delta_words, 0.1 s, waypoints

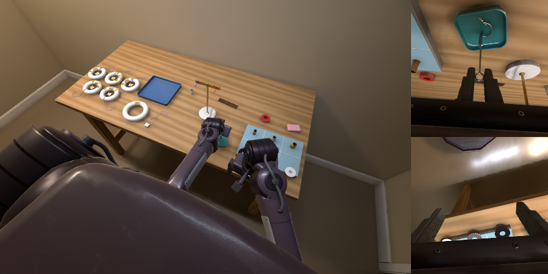R 137 618 220, 0 100 0, -83 0 56, 110. L 77 738 524, 23 82 52, -91 0 40, 13. Camera 843, 0 84 55, 100 0 0

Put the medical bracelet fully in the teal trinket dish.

R right 0 tipaway 0 L right 1 down 41 tipaway 0 close 3
